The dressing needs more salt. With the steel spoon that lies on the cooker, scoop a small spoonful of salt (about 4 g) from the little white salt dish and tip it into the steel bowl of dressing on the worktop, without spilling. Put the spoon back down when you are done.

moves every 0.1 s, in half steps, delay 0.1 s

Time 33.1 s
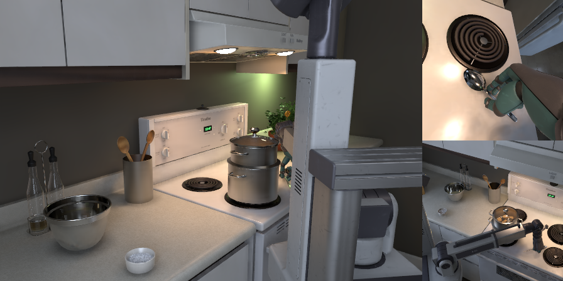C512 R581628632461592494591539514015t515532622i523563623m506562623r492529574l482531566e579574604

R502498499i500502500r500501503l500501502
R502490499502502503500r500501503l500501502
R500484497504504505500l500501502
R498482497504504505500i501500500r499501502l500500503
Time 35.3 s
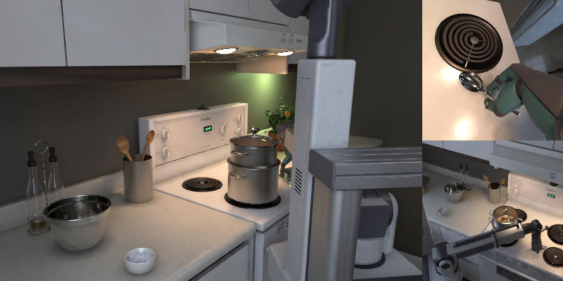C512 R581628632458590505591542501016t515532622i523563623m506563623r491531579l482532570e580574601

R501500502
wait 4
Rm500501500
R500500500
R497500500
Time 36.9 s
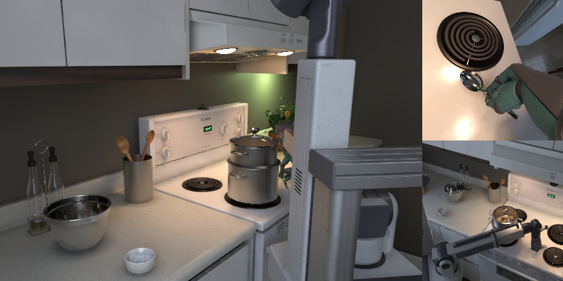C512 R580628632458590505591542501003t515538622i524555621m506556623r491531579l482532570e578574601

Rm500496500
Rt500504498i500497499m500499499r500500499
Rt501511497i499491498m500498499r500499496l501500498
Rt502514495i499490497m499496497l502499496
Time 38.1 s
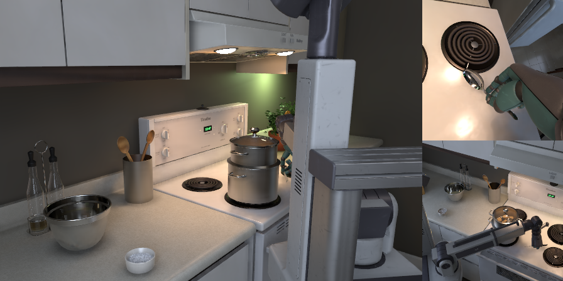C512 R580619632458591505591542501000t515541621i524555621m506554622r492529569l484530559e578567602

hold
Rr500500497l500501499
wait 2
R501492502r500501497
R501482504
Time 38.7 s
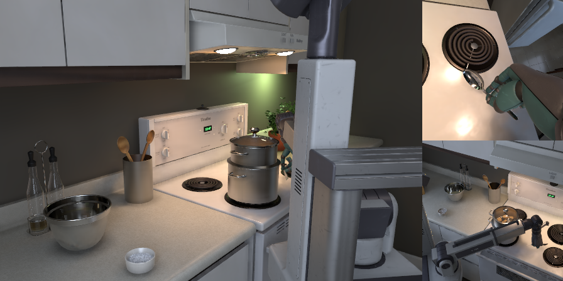C512 R580618632458590505591542501000t515541621i524555621m506554622r492528565l483531557e578565602

R494468509504494502500
R485456516510490503500
R472442526515484504500
R460430533519478506500i499496499m500498499l501500500
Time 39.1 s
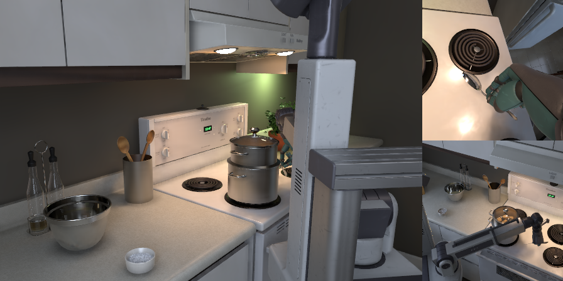C512 R577610634456590506590543508000t515544620i524553620m506552621r492529564l483531557e576558601

R444420535525476506500t500495502i500503501m500503501r499500502l501500504
R450436527522480506500t500498502i500499500m500499501r499502514l499501514
R475470514t500500502m500498501
Rt500502501
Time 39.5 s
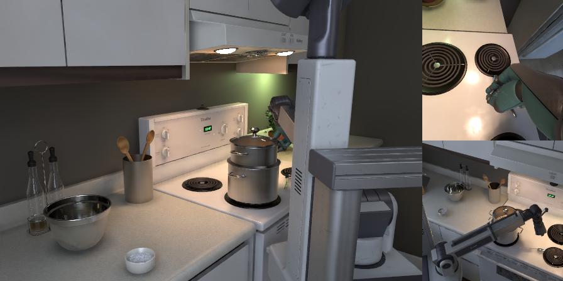C512 R567596640452587512586544528000t515541621i524553621m506553622r492530573l482531565e572549600

Rt500503499i500498500r500501501
R501500502500500500500t501508496i499495498m500496498r500500497l501500498
Rt501512495i498494498m499494497r500499496l502499496
Rt500507497i499496498m500497498r500499496
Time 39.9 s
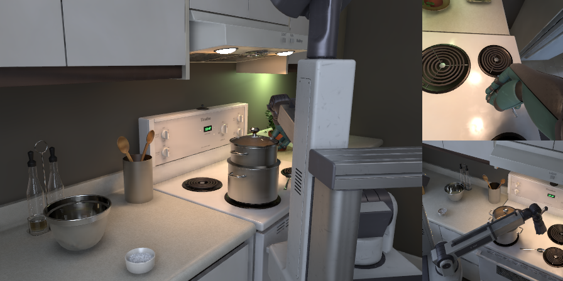C512 R567596640452587512585544528000t515543621i524552620m506551623r491531577l482532569e572549600

Rt500503499i500498499m500499499r500499496l502499496
R503502500t500502500i500499500m500500499l501500498
R506504498498504501500t500497500i500504501m500504500r499500500l500501501
R511510492496510501500t500491500i500509502m500509500r500501503l499502504
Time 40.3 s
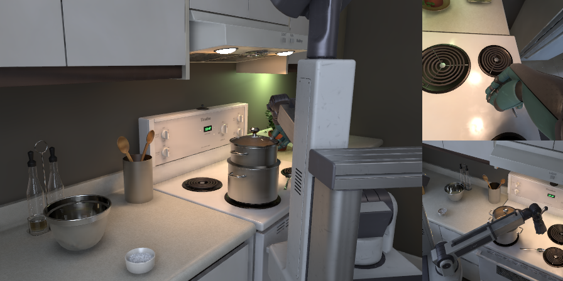C512 R567596640452587512586544528000t515543622i524552620m506552622r492530573l483531564e572549600

R518518487491516502500t500489500i501510502m500511500r500501503l499501505
R523526480488522501500i500508502m500508501r500501503
R529532476487530502500l500501503
R534538469486536501500
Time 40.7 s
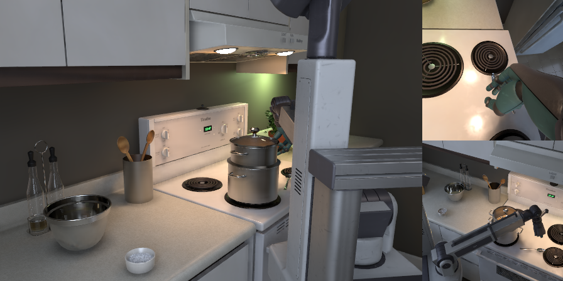C512 R571600637452587513588546513016t515533622i524563623m506563623r491531577l482532569e574553600

R540546463482540499500
R541552462482540496500l500500501
R538554467484538495500
R528552474488530494500
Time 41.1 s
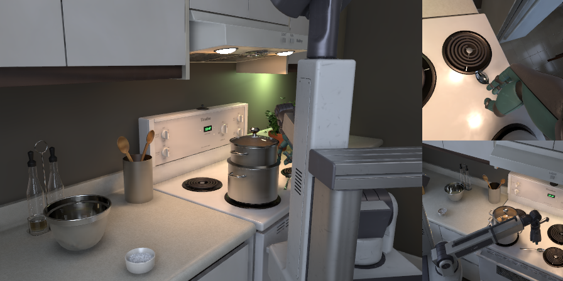C512 R579610629458589517588545482017t515532622i524564623m506564623r491531578l482532570e578561599

R516550485492518493500
R510544493496508495500
R503532498
R502518499
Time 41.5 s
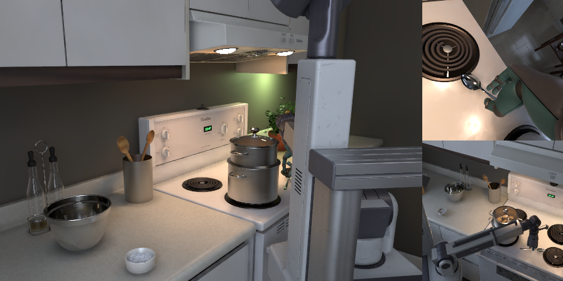C512 R583620626463591517586541470017t515532622i524564623m506564623r491531578l482532570e578569598

R500508500498500501500
R501502502
hold
hold
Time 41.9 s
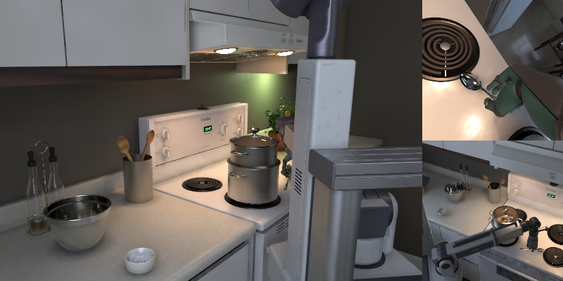C512 R583622626463591517586541469017t515532622i524564623m506564623r491531578l482532570e579569599

R501502502
R501504502
R504508502500502500500
R504510502
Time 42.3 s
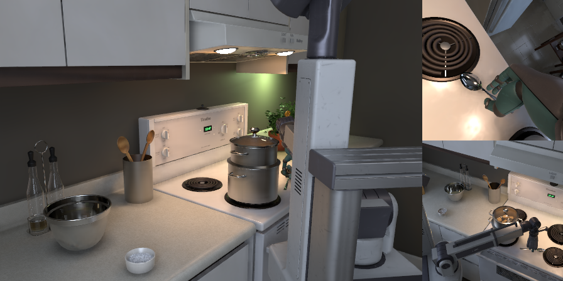C512 R583623626463591517586541469017t515532622i524564623m506564623r491531578l482532570e579570599

R504510502
R504510502
R504512502
R501510502
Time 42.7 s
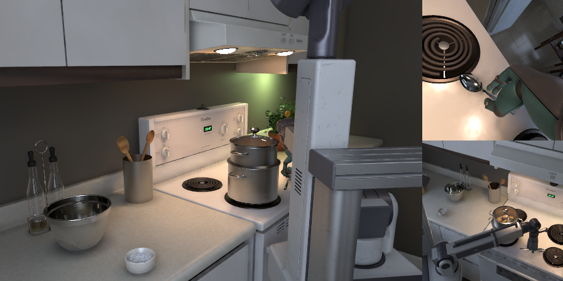C512 R583625626463591517586541469017t515532622i524564623m506564623r491531578l482532570e579572599

R501508502
R501508502
R503506500
R500506500
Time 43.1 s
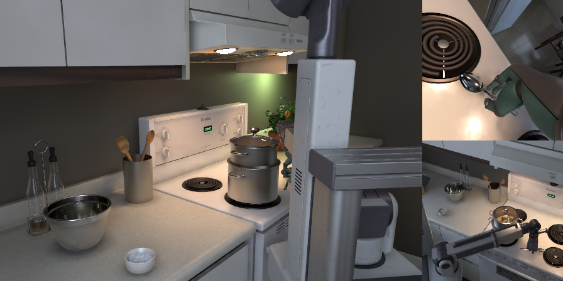C512 R583627626463591517586541469017t515532622i524564623m506564623r491531578l482532570e579573599

R500506500
R501506502
R501506502
R501506502
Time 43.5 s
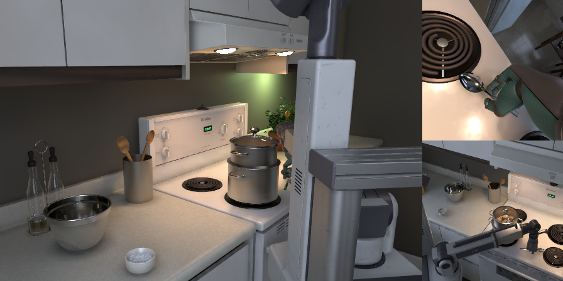C512 R583628626463591517586541469017t515532622i524563623m506563623r491531578l482532570e579574599

R501500502
Rm500501500
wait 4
R492500503
R486500505t500501500i500497499m500499500
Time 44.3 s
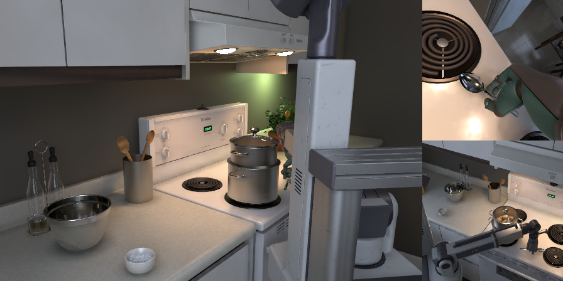C512 R583628626463591517586541469017t515532622i524564623m506564623r491531578l482532570e579574599

Rt500504500i500494499m500495500
Ri500496499
Rt500504500m500495500
Rt500503500i500498499m500495500
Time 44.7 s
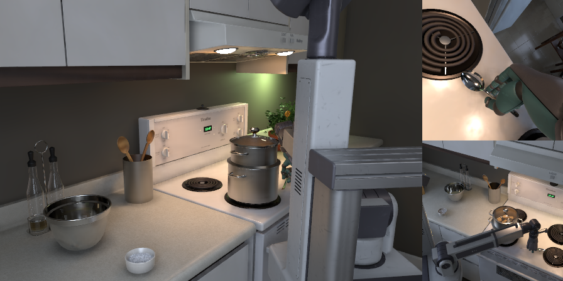C512 R582628627463591517586541469008t515536622i524559622m506559623r491531578l482532570e578574599

Rt500503500i500495499m500495500
Rt500503500i500497499m500495500
Rt500499500i500502501m500499500
Rt500502499i499500500m500499499
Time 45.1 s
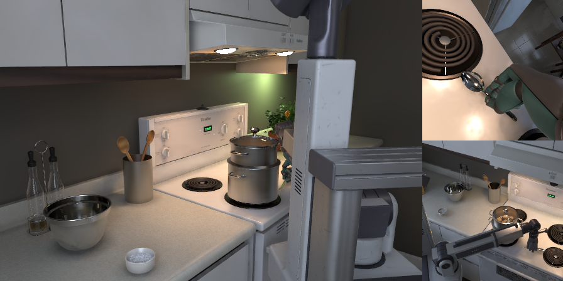C512 R582628627463591517586541469004t515537622i524556622m506555624r491531578l482532570e578574599

Rt501507497i499497499m500496498r500499498l501500499
Rt501512496i499494498m499494497r500499496l502499496
Rm499494497
Rr500499496l502499496
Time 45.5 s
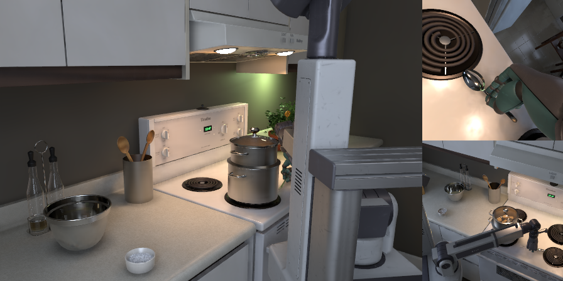C512 R582628627463591517586541469000t515539621i523555621m506554623r491531575l483531567e578574599

R501492502t501510496r500499496l501499496
R501482502r500499496l501499496
R501468502r500499496l501499496
R501460502i499496499r500499496l501500497
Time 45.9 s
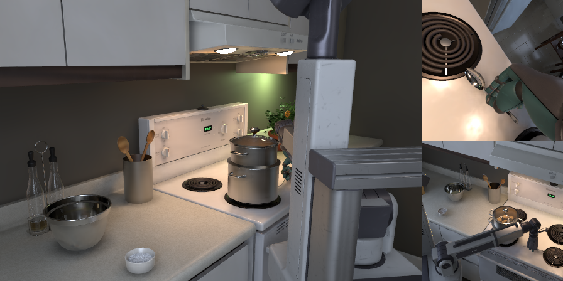C512 R582624627463591517586541469000t515540621i524555621m506553622r492529571l484530562e578571600

R501462502r500499496l501500497
R500472500i499495499r500499496
R500486500
Rm500495498r500500496l500501499
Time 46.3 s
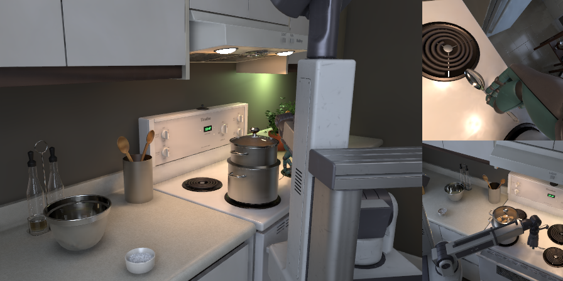C512 R581618627463591517586541469000t515540621i523554621m506553622r492528568l484530558e577566600

hold
hold
hold
Rt500509497r500500497
hold
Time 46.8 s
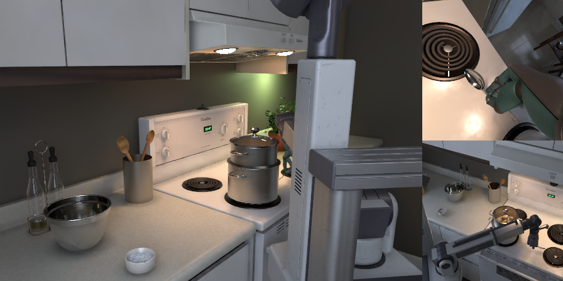C512 R581618627463591517586541469000t515540621i523554621m506553622r492528565l483531557e577566600

hold
hold
hold
hold
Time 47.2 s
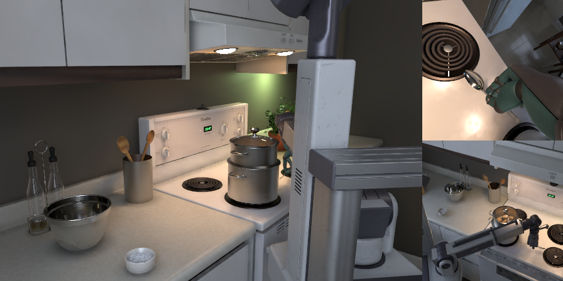C512 R581618627463591517586541469000t515540621i523554621m506553622r492528565l483531557e577566600

hold
hold
R501500502t501508497i499497499m500495498l501500500
hold
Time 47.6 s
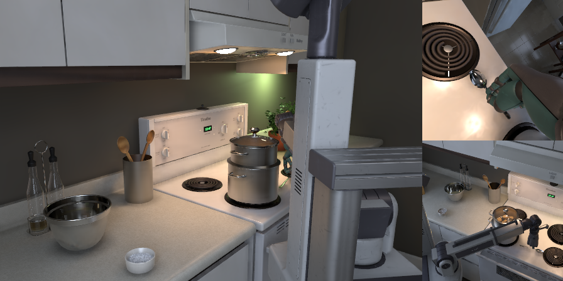C512 R581618627463591517586541469000t515543620i523552620m506551622r492528565l483531557e577566600

Rl500500501
Rl500500501
Rt501508497i500496499
R503502500500502500500t501506498i500498500m499497499r500501500l500500502
R503504500t500498500i500504501m500504500r499501505l500500506
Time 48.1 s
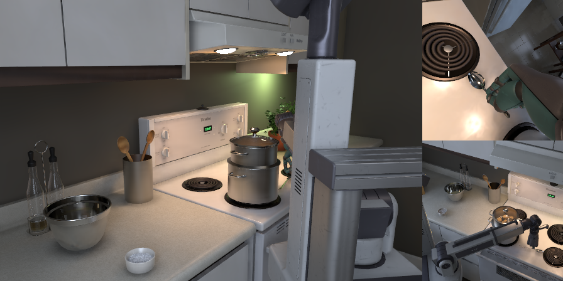C512 R581618627463591517586541469000t515543620i523552620m507551622r492528564l483531557e578566600

R502508499500504500500t500491501i500510502m500511501r499501506l500501511
R502510496500506500500t500489501i501510502m500512501r499502511l500502511
R502510496500506500500
R503510498500506500500r500501503l500501505
